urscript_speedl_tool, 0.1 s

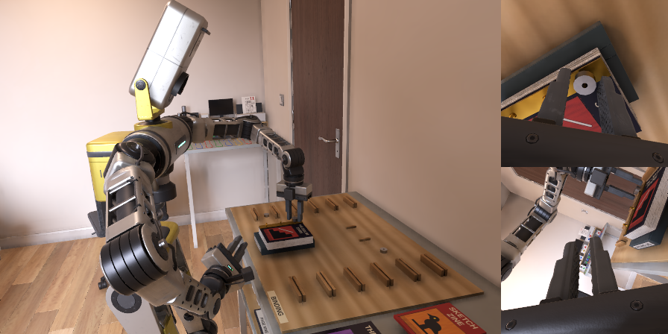R -52 457 874, 37 -19 91, 57 82 -6, 13. L 124 515 1160, 0 100 0, 85 0 -53, 29. Base. Camera 604, -1 27 96, 100 5 0

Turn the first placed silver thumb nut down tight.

speedl(in_tool([0.000, 0.000, 0.000, 0.00, 0.00, 0.00]), a=5) # right
rq_move(226) # right
speedl(in_tool([-0.003, 0.001, -0.001, 0.00, 0.00, -2.08]), a=5) # left
rq_move(188) # left
set_base([0.000, 0.000, 0.00])
